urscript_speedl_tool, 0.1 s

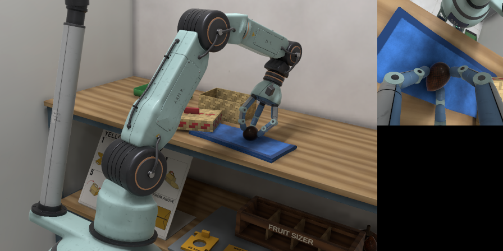R 207 496 1341, -37 87 -33, -76 -8 65, 40, tips 0 -29 146, 23 13 146, -24 14 146. Base. Camera 536, 1 34 94, 100 -4 0

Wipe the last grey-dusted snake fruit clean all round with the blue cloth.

speedl(in_tool([0.007, -0.029, 0.004, 0.64, -0.30, 0.15]), a=5)
rq_move(210)
set_thumb([0.000, 0.000, 0.000])
set_index([0.000, 0.000, 0.000])
set_middle([0.000, 0.000, 0.000])
set_base([0.000, 0.000, 0.00])
